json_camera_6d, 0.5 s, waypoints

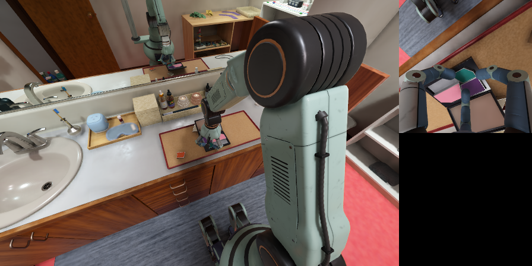R 51 56 729, 1 62 79, -74 -53 42, 41, tips 0 -28 133, 25 14 133, -25 14 132. Base. Camera 638, 0 -62 -79
{"arm": {"position": [0.051, 0.056, 0.729], "rotation": [-0.670, 0.587, -0.454, -0.742, -0.526, 0.416], "gripper": 0.041, "thumb": [0.000, -0.028, 0.133], "index": [0.025, 0.014, 0.133], "middle": [-0.025, 0.014, 0.132]}, "base": [0.000, 0.000, 0.000]}

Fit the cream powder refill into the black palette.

{"arm": {"position": [0.050, 0.052, 0.725], "rotation": [-0.638, 0.613, -0.465, -0.770, -0.491, 0.408], "gripper": 0.052, "thumb": [0.000, -0.033, 0.137], "index": [0.035, 0.020, 0.143], "middle": [-0.035, 0.020, 0.142]}, "base": [0.000, 0.000, 0.000]}
